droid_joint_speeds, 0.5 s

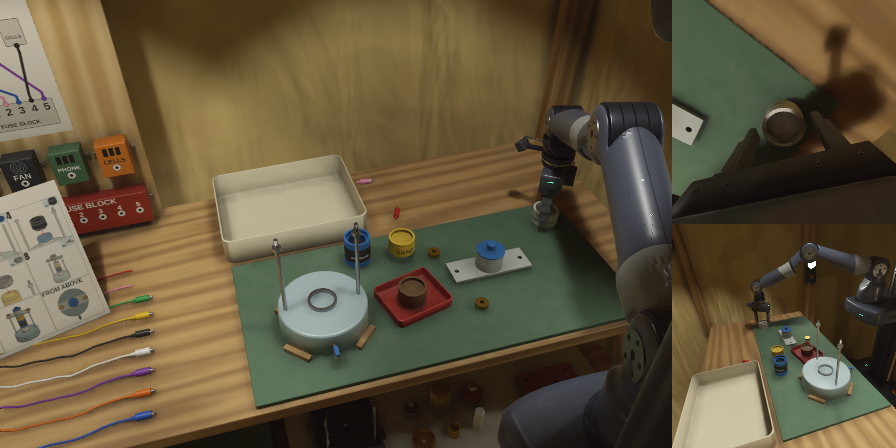R joints 19 78 34 0 68 -71, 677 -208 860, 0 0 -100, 79 -61 0, 75. Torso joints 582. Base. Camera -299 498 1761, 75 -16 -64, -24 -97 -5

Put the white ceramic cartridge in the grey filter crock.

[0.00, 0.06, -0.02, 0.00, -0.04, 0.00, 0.32, 0.000, 0.000, 0.000, 0.000]
